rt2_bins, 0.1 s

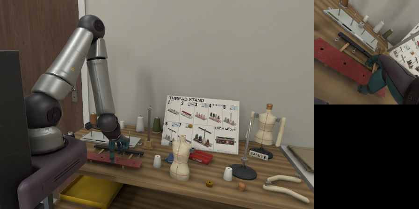R 377 -93 38, 0 0 -100, 100 1 0, 71, tips 15 4 124, 24 90 125, 7 90 125, -10 40 66, -22 39 60. Base. Camera -409 -461 507, 94 23 -24, 24 -97 5

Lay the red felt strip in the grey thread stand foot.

0 128 128 126 128 128 128 67 128 128 128 128 128 128 128 128 128 128 128 128 128 128 128 128 128 128
